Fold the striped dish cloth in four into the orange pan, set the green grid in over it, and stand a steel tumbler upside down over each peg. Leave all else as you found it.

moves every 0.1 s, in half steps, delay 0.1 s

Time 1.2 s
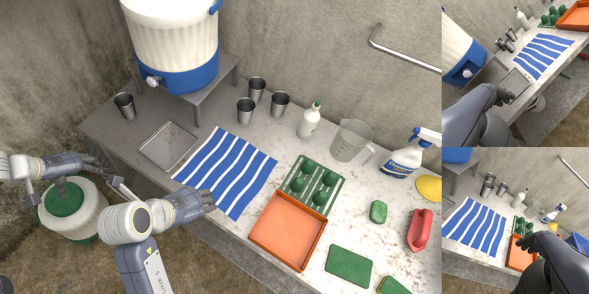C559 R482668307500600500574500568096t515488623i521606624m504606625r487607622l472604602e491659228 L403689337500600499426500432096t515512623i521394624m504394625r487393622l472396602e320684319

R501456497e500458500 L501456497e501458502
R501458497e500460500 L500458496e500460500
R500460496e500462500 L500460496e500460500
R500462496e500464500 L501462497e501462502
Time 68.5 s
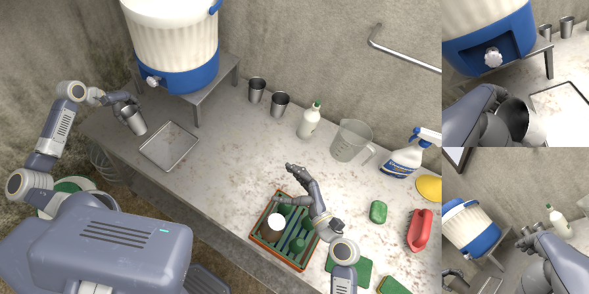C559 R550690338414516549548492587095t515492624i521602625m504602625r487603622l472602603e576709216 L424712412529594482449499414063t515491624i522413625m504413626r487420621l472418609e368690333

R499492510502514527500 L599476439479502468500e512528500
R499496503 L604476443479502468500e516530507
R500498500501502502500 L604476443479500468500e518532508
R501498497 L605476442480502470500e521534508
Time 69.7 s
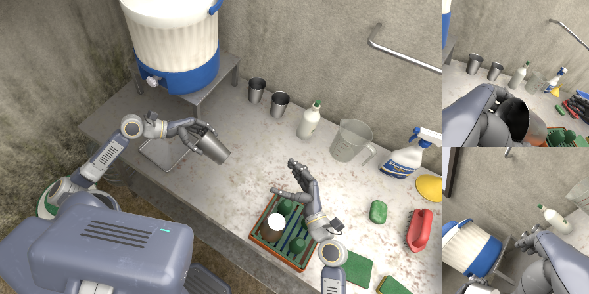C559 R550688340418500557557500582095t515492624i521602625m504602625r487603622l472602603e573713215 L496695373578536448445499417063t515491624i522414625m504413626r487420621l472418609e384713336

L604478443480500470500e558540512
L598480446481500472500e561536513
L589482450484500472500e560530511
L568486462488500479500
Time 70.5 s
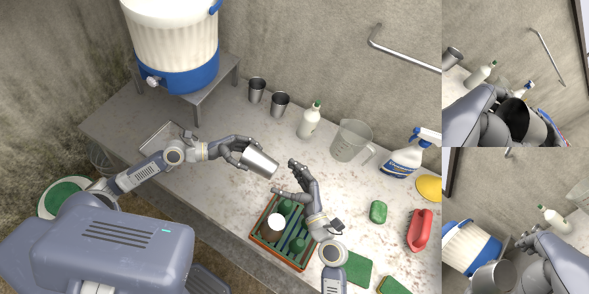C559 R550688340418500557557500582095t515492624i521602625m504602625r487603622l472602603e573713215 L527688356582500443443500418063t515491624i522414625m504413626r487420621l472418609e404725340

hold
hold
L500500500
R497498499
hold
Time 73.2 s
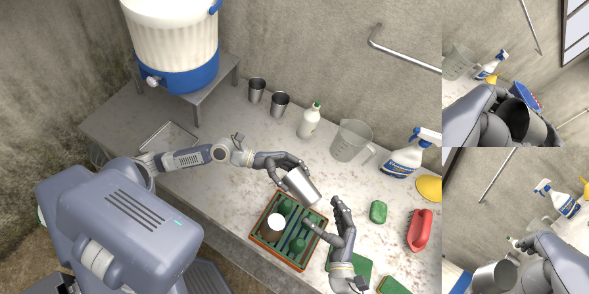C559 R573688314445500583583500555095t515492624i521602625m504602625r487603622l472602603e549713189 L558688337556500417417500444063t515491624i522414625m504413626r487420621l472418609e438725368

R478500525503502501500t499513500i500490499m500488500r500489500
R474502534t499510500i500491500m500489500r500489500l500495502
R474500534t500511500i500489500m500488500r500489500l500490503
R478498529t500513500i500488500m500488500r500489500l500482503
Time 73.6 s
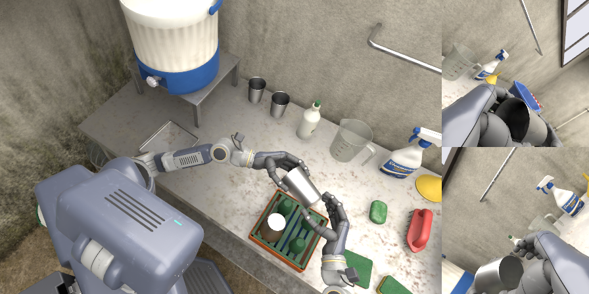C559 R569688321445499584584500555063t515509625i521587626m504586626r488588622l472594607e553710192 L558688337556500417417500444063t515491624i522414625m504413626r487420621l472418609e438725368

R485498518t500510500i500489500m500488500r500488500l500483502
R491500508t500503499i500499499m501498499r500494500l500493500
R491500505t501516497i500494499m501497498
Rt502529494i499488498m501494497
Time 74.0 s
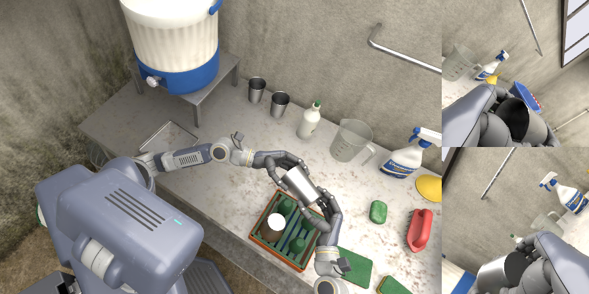C559 R567688324446499584584500554054t515511625i521581626m503580626r488576622l472577609e556708193 L558688338556500417417500444063t515491624i522414625m504413626r487420621l472418609e438725368

Rt502532493i499484498m500491498
Rt502532493i499481497m500488498r500499500l500499500
R496498500t502531493r500498500l500498500
Lt503468495i498522498m500512498
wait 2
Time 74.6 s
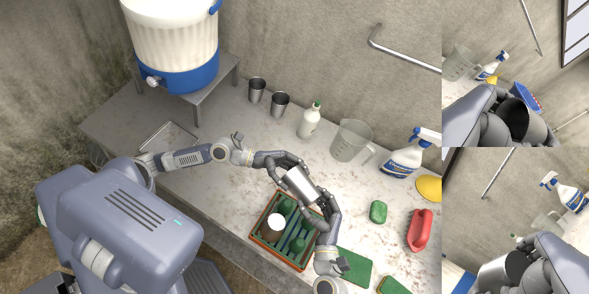C559 R566688324446499584584500554052t515514624i521582625m503581625r488575622l472577609e556708193 L558688338556500417417500444063t515491624i521414625m504413626r487420621l472418609e438725367

L499500494t501484499i500511500m500506499
L497500495t500499500i501500500m501500500
Lt500501500i501499500m500498500r500498500l500498500
R496500500500500500500 L498500497t500502500i500497500m500497500r500497500l500497500
L493500504t500503500i500497500m500497500r500495500
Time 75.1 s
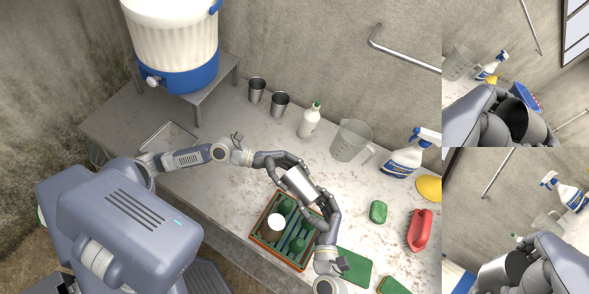C559 R566688325445499584584500555052t515514624i521582625m503581625r488574622l472577609e556708193 L558688338556500417417500444067t515493624i521412625m504411625r487419621l472417609e437725367

R499498498 L485498518t500510500i500493500m500493500r500488500l501492499
R500496496497498495500 L474498543501498502500t500516499i500489500m500486500r500481500l500486496
R500494493495492487500 L465500567501494506500t501516498i500486499m500486500r500480500l500485494
R501490486488484472500e506494503 L468502587504484511500l499488495e462478514
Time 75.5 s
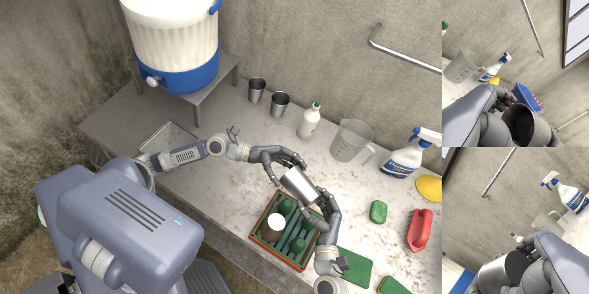C559 R566688324444502583583498556052t515514624i521582625m503581625r488574622l472577609e557707193 L554688345557501418418499443091t515506624i521401625m504399626r487402622l473405607e435725366

R499486479480476458500 L474504601506474518500t500504499e460460531
R501484474476470447500 L481506609507468524500
R499482470472466440500 L487506615507464528500
R499482470470466438500e545422508 L489506616508460530500l500498499
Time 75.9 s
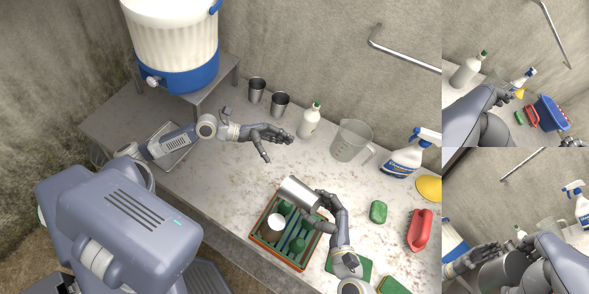C559 R566687319435535568567483572052t515514624i521582625m503581625r488574622l472577609e561702193 L549690369571514431432490427096t515513623i521394624m504394625r487394622l472397603e426718371

R497482472470466438500e542414512 L491504615508460530500
R494482471470466438500e536412514 L491506615508460530500
R494484471470464438500e531414517 L493508613507462528500
R493492472470464438500e525418522 L492512612507462528500
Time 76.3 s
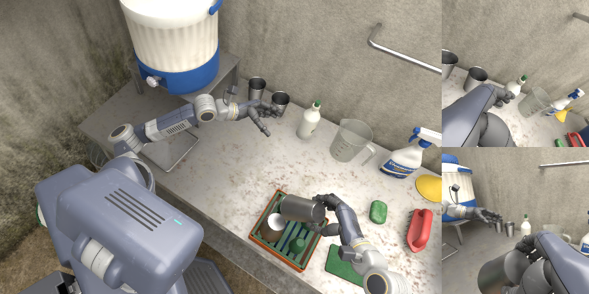C559 R567685310452581534529478593052t515514624i521582625m503581625r488574622l472577609e571678197 L548693399583538460464482408096t515513623i521394624m504394625r487393622l472395602e425702383

R493504472472466440500e517430520 L494520611507462528500
R493522472473468442500e510444517 L494528608509462527500
R492534475476470447500e505454513 L495536605509462527500
R493534481482478462500e502468508 L495540605507462528500
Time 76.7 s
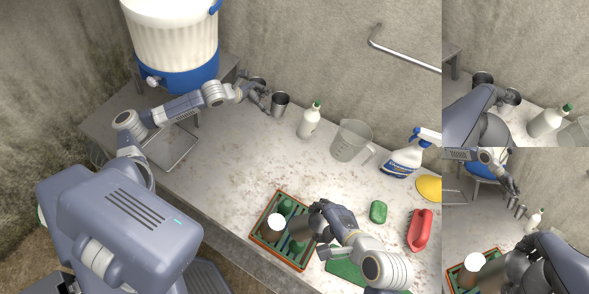C559 R567690304488599507498492600052t515514624i521582625m503581625r488574622l472577609e574665200 L546700425581558487496483402096t515513623i521394624m504394625r487393622l472395602e431692389

R495526487488486477500e501482506 L495540605507464528500
R498512492496492489500 L498540606507464528500
L499542605507464528500e577470512
L500540598509466527500e584468508
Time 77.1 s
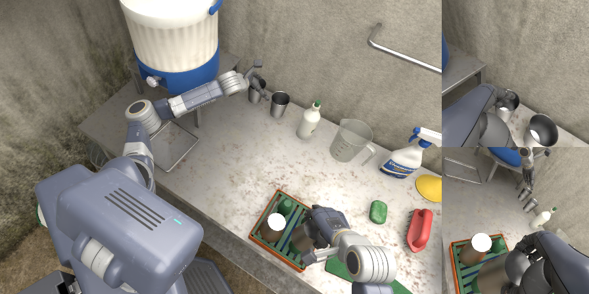C559 R566693302499600502490498599052t515514624i521582625m503581625r488574622l472577609e574663200 L545708448569572508523489403096t515513623i521394624m504394625r487393622l472395602e441687392

R499498498500502500500 L499536589508468525500e589474501
L499528566506476518500e575480497
L498518540504484511500e551492493
L499508517501492506500e532494495
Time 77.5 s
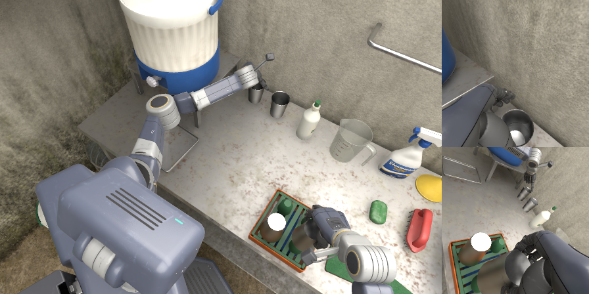C559 R567693302499600501491499600052t515514624i521582625m503581625r488574622l472577609e574662200 L544715466553581525543499410096t515513623i521394624m504394625r487393622l472395602e458681393

L498504501e512498497
hold
hold
hold
hold
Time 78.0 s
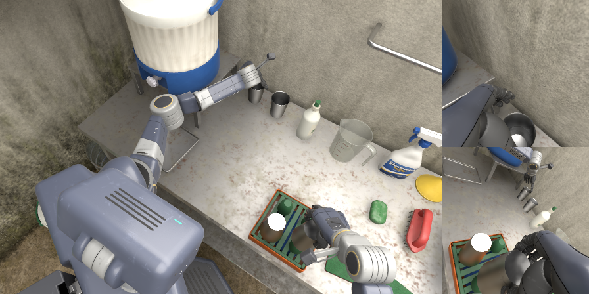C559 R567693302499600502491498600052t515514624i521582625m503581625r488574622l472577609e573663200 L544716468551582526545500411096t515513623i521394624m504394625r487393622l472395602e461680392

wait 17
Rm502489498
hold
hold
hold
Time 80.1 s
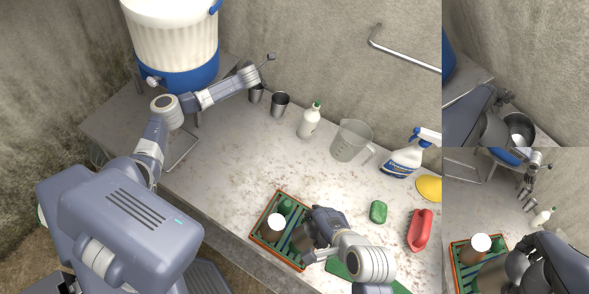C559 R567693302499600502491498600052t515514624i522582625m504581625r488574622l472577609e574663200 L544716468551582526545500411096t515513623i521394624m504394625r487393622l472395602e461680392

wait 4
R498512497 L499506498
R498528497 L499518498
R498548497 L499534498
R498566497e497536490 L500544500e507512496
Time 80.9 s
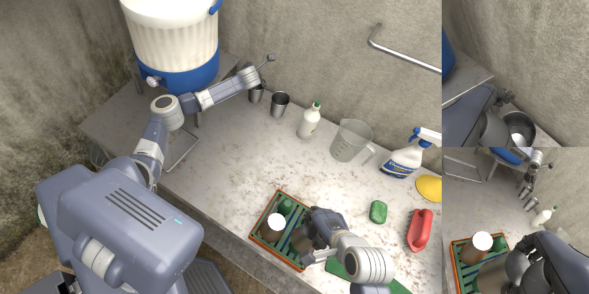C559 R567698302499600502491498600052t515514624i522582625m504581625r488574622l472577609e573667199 L544719468551582526545500411096t515513623i521394624m504394625r487393622l472395602e461682392

R496574498503500501500e495538491 L500544500e510518494
R497570499e495538491 L499540498
R499556498 L498530497
R499542498 L496518498
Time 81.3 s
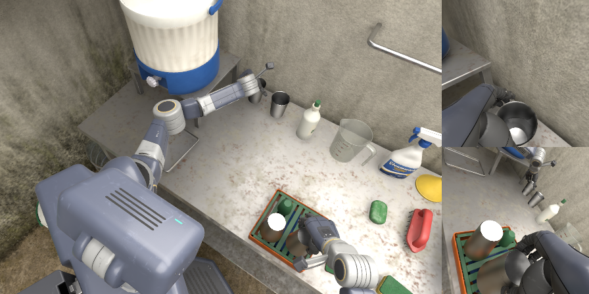C559 R566712302498600502491497600052t515514624i522582625m504581625r488574622l472577609e572673198 L545728468551582526545500411096t515513623i521394624m504394625r487393622l472395602e462686391

R498528497
R498514497t504531493i498481497
R499506498
L499498498
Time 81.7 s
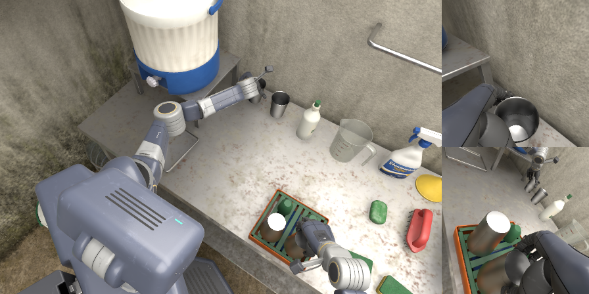C559 R566719301499600503491497600052t515514624i521582625m504581625r488574622l472577609e572677197 L544731468551582526545500411096t515513623i521394624m504394625r487393622l472395602e462687390

hold
hold
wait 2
L496498498
hold
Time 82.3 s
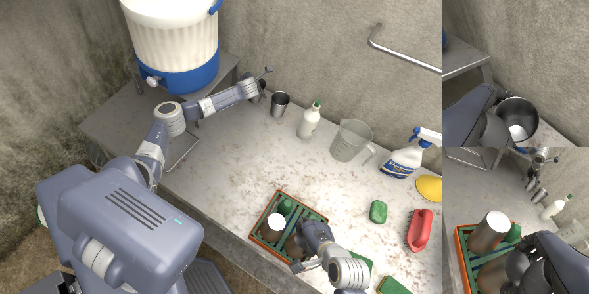C559 R566720302499600502491498600052t516514624i521582625m504581625r488574622l472577609e572677197 L544731468551582526545500411096t515513623i521394624m504394625r487393622l472395602e462687390

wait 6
Rt501531493
hold
hold
hold
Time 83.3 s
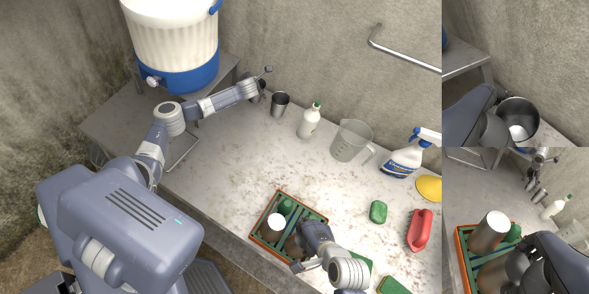C559 R566719302499600502491497600052t515514624i521582625m504581625r488574622l472577609e572677197 L544731468551582526545500411096t515513623i521394624m504394625r487393622l472395602e462687390

hold
R499498498t502528494i499483498m501490498 Lt500495502i500502501m500502500r500502500l500501501
Rt501513499i499492500m501495500 Lt500484502i500510501m500510500r500510500l500507504
Rt500499500i500501500m500501500 Lt500483501i500511501m500512500r500512500l500508504
R499496498t500498500i500502500m500502500r500502500l500502500 Lt500488500i500512500m500512500r500512500l501508504
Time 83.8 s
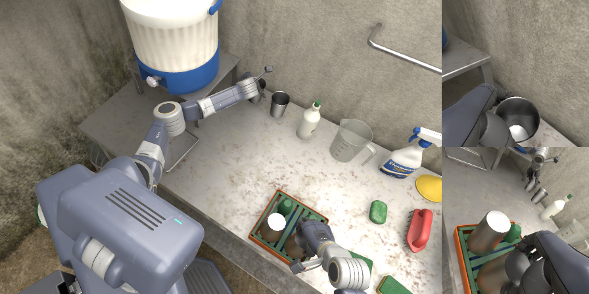C559 R566719302499600502491497600053t515514624i521582625m504581626r488574622l472577609e572677197 L544731468551582526545500411087t515502625i521401626m504400625r487400622l472400604e462687390

R498488497t500497500i500503500m500503500r500504500l500504500 Lt500491500i500511500m500512500r500512500l501508503
R498476497t500497500i500503500m500504500r500505500l500505500 Lt500487500i500512500m500512500r500512500l500508503
R499458498501502506500t500490500i500508500m500509500r500514500l500513499e504480507 Lt500492500i500507500m500512500r500512500l500509502
R501442502505504513500t500484500i500516500m500516500r500518501l500516497e503484505 Lt501494500i500502500m500500499r500503500
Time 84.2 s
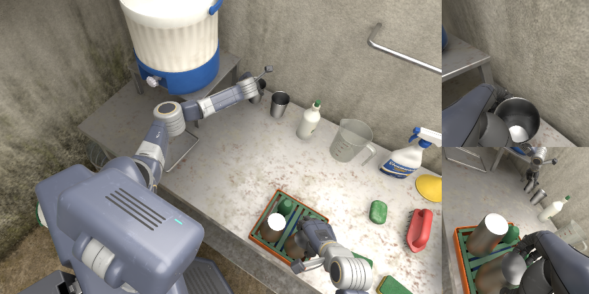C559 R566716301498600503491497600061t515510624i521586625m504585626r488579622l472581609e572676197 L544731468551582526545500411066t515493625i521412625m504413626r487416622l472410609e462687390

R508442505514512527500t500486500m500516499r500518500l501516496e496510493 L499496498t501481498i499507500m500502499
R511452507520518542500t500489499i500506500m500510499r500513499 L498494497t502468496i499513500m500505499r500498500
R516462507524522553500i500502500r500508499l500506497 L498480497t502466494i499517499m500508499r501503500
R516468507527526558500t500497500m500501500 L497466495t502467494i499520499m500511499r501505500l500501500
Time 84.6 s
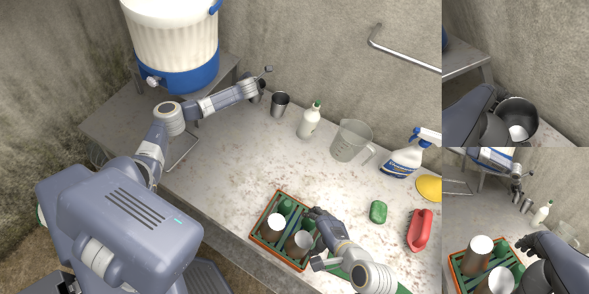C559 R568703304469593518507483598094t515492624i521601626m504602625r487601622l473599605e570681195 L544729468551582526545500411064t515490624i521412625m504412625r487415622l472415609e462686391

R514472508528526560500e475570489 L493450483501504497500
R514474508530526562500e471570494 L486442464498508492500l500501500
R512474509530526562500e466570494 L474448436496512486500i500519499
R511474510528526560500 L464458412495518480500
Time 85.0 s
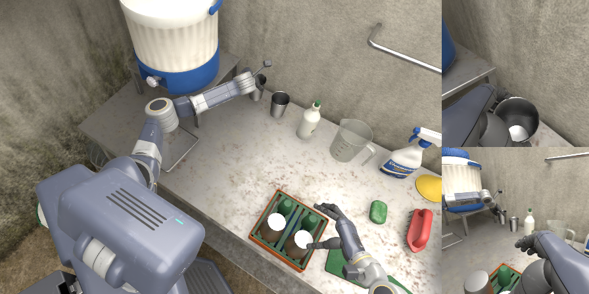C559 R570696307440568543534473590096t515491624i521602625m504603625r487603622l473600605e565693194 L543720462555580523541497409063t515490624i521412625m504412625r487416622l473416609e456684392

R508476509528526560500 L459468396493522476500e395532488
R508476509530528562500 L460470389492524475500e399532479
R507478512530528562500 L472472386491526473500e413538470
R507478512528526560500 L487470387491528468500e429542466
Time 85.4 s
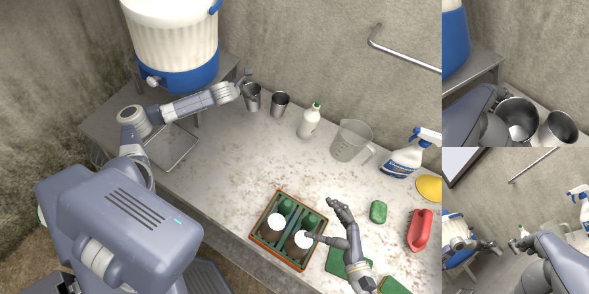C559 R572689310430523568564477574096t515491624i521602625m504603625r487603622l473600604e555709193 L535712439572569509525487404063t515490624i521412625m504412625r487416622l473416609e433690390

R506478510526524556500 L504466389491530466500e446544464
R503480510524522553500 L517464388490532464500e463544466
R500484507519516540500 L526462387489534462500e476544468
R500490504512510523500 L528462390489536462500e486544469
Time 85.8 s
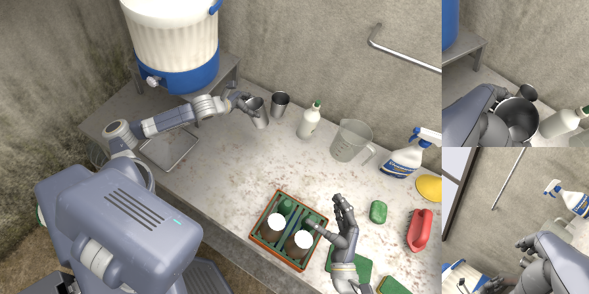C559 R574683314442481579581496558096t515491624i521602625m504603625r487603622l473600604e544721195 L537704414587548487498478403063t515490624i521412625m504412625r487416622l473416609e421700382

R501494502504506511500 L529462392489536462500e492542470
R499498498 L531462391489534462500t500468494r500505499e500538472
L530462389490534464500e506536475
L530462389490534464500e512532481
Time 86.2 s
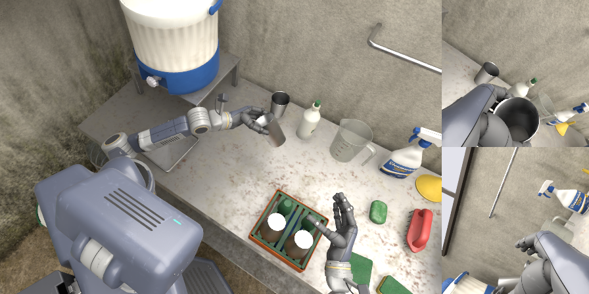C559 R574682314447474581584500555096t515491624i521602625m504603625r487603622l473600604e542723196 L545694389590520461466475409063t515490624i521412625m504412625r487416622l473416609e418709375

L533462390489534462500e518528487
L533462390489534462500e525520495
L533462390489534462500
L533462390490534464500
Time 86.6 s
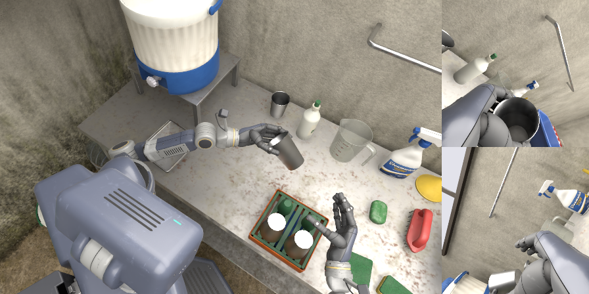C559 R574682314447474581584500555096t515491624i521602625m504603625r487603622l473600604e542723196 L552685363578491438437483424063t514490624i521412625m504412625r487416621l473416609e423716372

L531464396491532466500
L528466407492528467500
L519474430494520474500
L510484454495514484500
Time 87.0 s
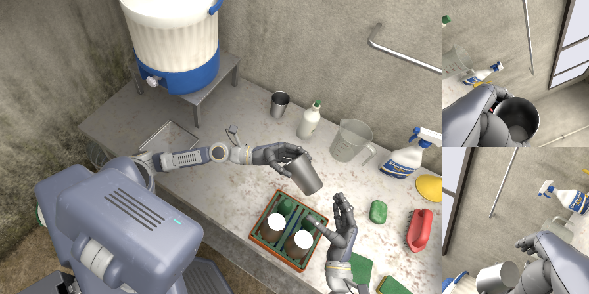C559 R574682314447474581584500555096t515491624i521602625m504603625r487603622l473600604e542723196 L558676341557469424419497441063t514490624i521412625m504412625r487416621l473416609e436724368

L503490477
hold
hold
hold
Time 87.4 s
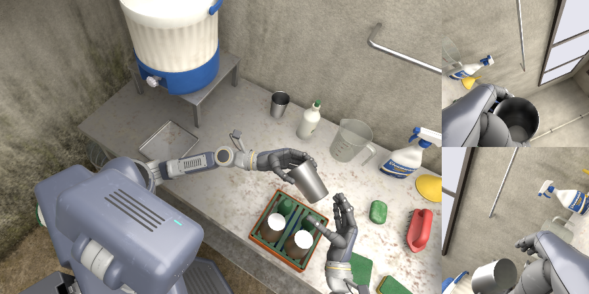C559 R574682314447474581584500555096t515491624i521602625m504603625r487603622l473600604e542723196 L559675337552466422417500445063t514490624i521412625m504412625r487416621l473416609e442729362

hold
hold
R495498508t500509500i500492500m500491500r500492500l500493503 Lt502467494i499519499m501511499
R490496518503498501500t500513500i500488500m500487500r500489500l500489505
R481492530t500511500i500490499m500487500r500489500l500488504 L497500499499500498500
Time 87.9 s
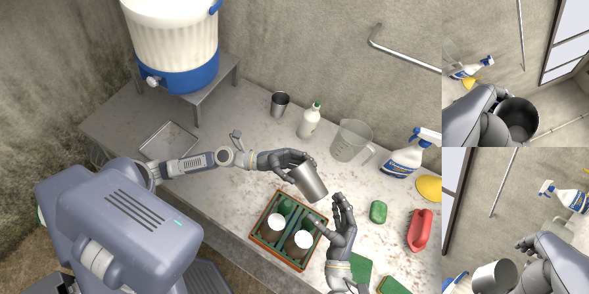C559 R574682315447474581583500555086t515496625i521596626m504598625r487598622l473595607e542723196 L559675337552466422417500445063t514490624i521412625m504412625r487416621l473416609e442729362

R474490539t500511499i500490499m500488500r500489500l500488501
R473488537t500513500i500488500m500488500r500489500l500489500
R478488529t500513500i500487500m500488500r500489500l500490499
R485492518t500507500i500488500m500488500r500488500l500496500
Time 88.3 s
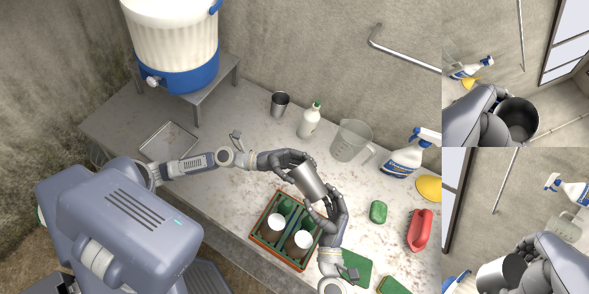C559 R569680323446473580583500556056t515511624i521582625m504581625r488583622l473579609e547722200 L559675337552465422417500444063t514490624i521412625m504412625r487416621l473416609e442730361

R489496509t500505500i500498500m501500500r500494500l500501500
Rt500518498i500494499m501499499l500502500
R492498502502498499500t501531494i499488498m500496498
Rt502533493i499484498m500492498
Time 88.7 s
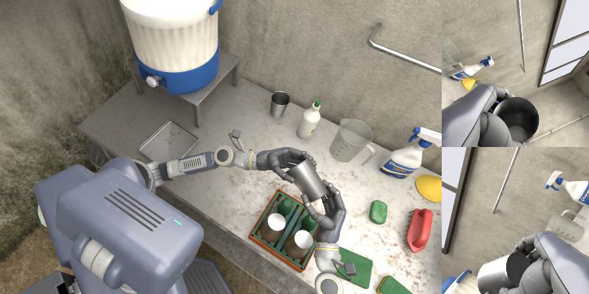C559 R568679325446473580583500556054t516512624i521581625m504581625r488576622l473578609e549721201 L559675338552465422417500444063t515490624i522413625m504412625r487416621l473416609e442730361

Rt502533493i499481497m500489498r500499500l500498500
Rm501488498r500498500
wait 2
L498498492t501475496i499514499m500508499r500504500
Lt500492500i500505500m500503500r500501500
Lt500501500i500499500m500499500r500499500l500499500
L497498495t500502500i500498500m500498500r500498500l500497500
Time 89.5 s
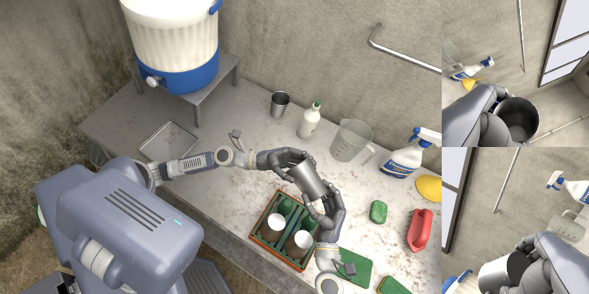C559 R568679325446473580583499556053t516513624i521581625m504580625r488574622l473576609e548722201 L559675338553465422417500444065t515492624i522412625m504412625r487416621l473416609e442730361

L492498502t500503500i500497500m500497500r500497500l501499500
L486500515t500504500i500496500m500496500r500496500l500496500
R501500497497498495500 L476502538502498503500t500513500i500488500m500489500r500488500l500490497
R502500496495494487500 L469508562504496507500t500517499i499486499m500485500r501484500l500487495e469492507
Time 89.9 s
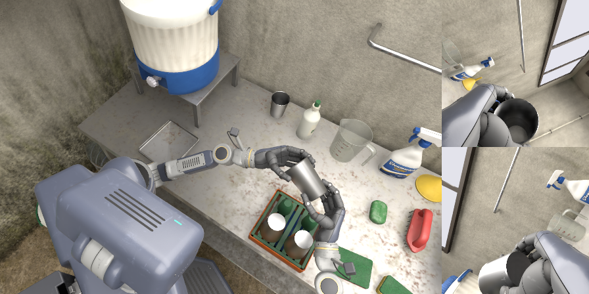C559 R568679325445474579582498557053t515513624i521581625m504581625r488574622l473576609e549721201 L556675342553466422417499444079t515498625i522404625m504405625r487409621l472409609e439731360

R506502499490488471500e528480504 L476516582508490514500t500514498i499492499l500489495e462474527
R512506497483480456500 L489526595512482523500i499496499
R516508495479474445500 L502534601515476533500m500499500r500495500l499493497
R516506495478472439500e564438518 L510538603518472538500l499495497
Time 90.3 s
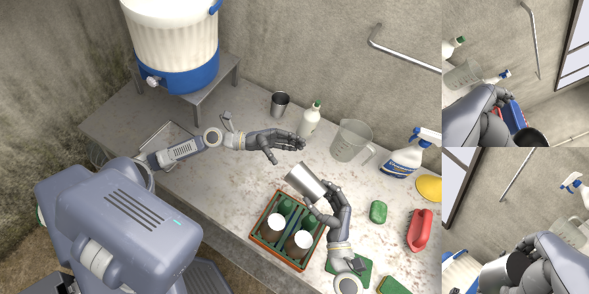C559 R569681325432497574573485567053t515513624i521581625m504581625r488574622l473576609e554717202 L554680360564479426424492436096t515512623i521395624m504394625r488397621l472399604e432725366

R514506496477470434500e566424521 L511538605519470540500
R511506496477470434500e562420526 L512536607519468540500
R511506496476470435500e554418528 L514536606519468540500l501500500
R510508497476470435500e547418533 L515536603518470538500
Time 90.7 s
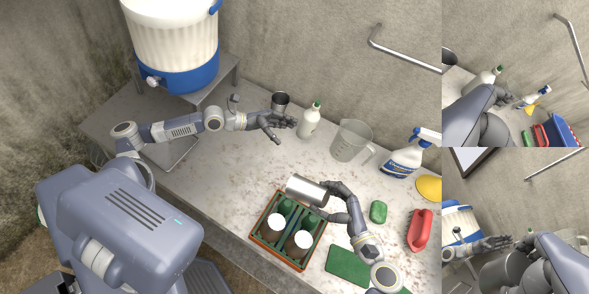C559 R573685323428545553543469585053t515513624i521581625m504581625r488574622l473576609e568702207 L557690385581512443445483418096t515512623i521394624m504394625r488393621l472395602e426703382

R510510497477470434500e540414532 L517536604518470538500l500501501
R508510498477470434500 L517538604519468540500l499500500
R505510497476470435500 L517538604519468540500
R504512495476470435500 L519538603519470540500
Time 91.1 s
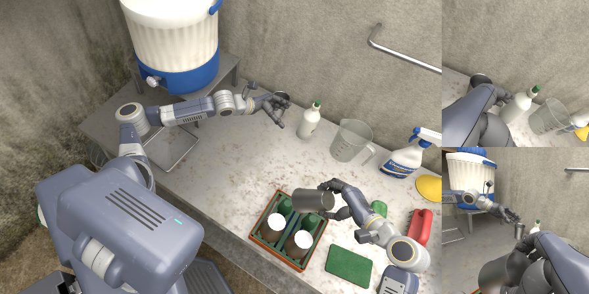C559 R576689322452584526505473596053t515513624i521581625m504581625r488574622l473576609e577683214 L561700409583544466471482406096t515512623i521394624m504394625r488393621l472397603e432688390

R504512495477472437500 L520538600519470540500l500498499e580448518
R502512496481476444500 L521540599519470540500e589454510
R501508497485482460500 L521540594518470538500e598466500
R501506497489488474500 L519538584516474535500e598472493
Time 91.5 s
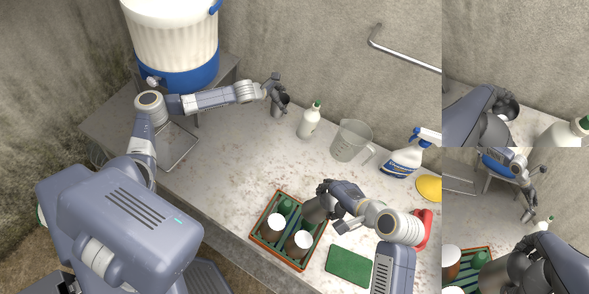C559 R578693321491600504478494597053t515513624i521581625m504581625r488574622l473576609e580668220 L565710434570570492497491400096t515512623i521394624m504394625r488393621l472396602e449678394

R501502497496494486500 L513528562513480525500
R498500497 L508516537507486517500
L504508514503494510500
hold
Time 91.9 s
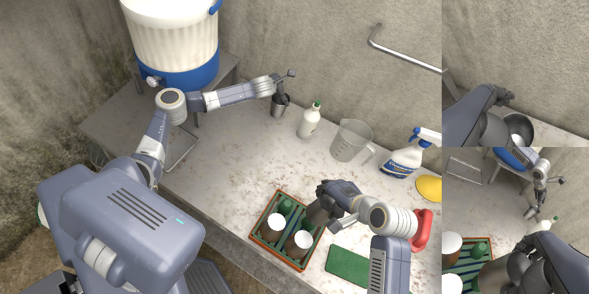C559 R579693320500600501473499596053t515513624i521581625m504581625r488574622l473576609e580665222 L568716447557582507512500401096t515512623i521394624m504394625r488393621l472395602e466673392

hold
hold
hold
hold
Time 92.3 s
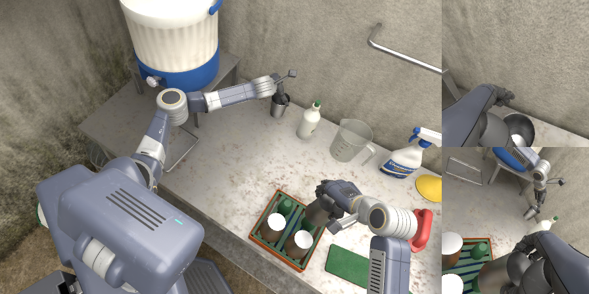C559 R579693320500600501473499596053t515513624i521581625m504581625r488574622l473576609e580665222 L568716447557582507512500401096t515512623i521394624m504394625r488393621l472395602e466674392

L498500497
L498500497
L499500498
hold
hold
